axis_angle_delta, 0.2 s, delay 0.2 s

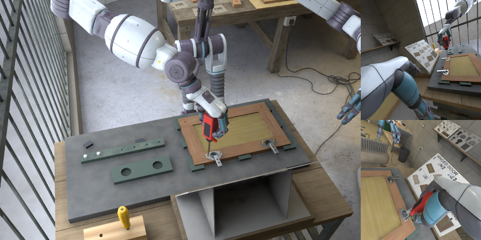R 672 -209 215, 1 0 -100, 80 60 1, 36, tips 26 30 153, 28 86 154, 5 85 154. L 713 318 192, -4 -42 -91, -55 76 -33, 119, tips 21 14 152, 30 -130 154, 6 -130 154. Base. Camera 1407 -522 1078, -67 18 -72, 26 96 0

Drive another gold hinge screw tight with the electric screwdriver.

right position: 0.0 0.9 1.7; rotation: -0.05 0.01 -1.00 4.8; gripper: 2.1; thumb: -0.2 2.6 -0.8; index: 0.0 -1.8 -0.5; middle: 0.1 -0.8 -0.3
left position: -0.1 0.0 -0.1; index: 0.0 0.0 0.0
base: 0.0 0.0 0.0
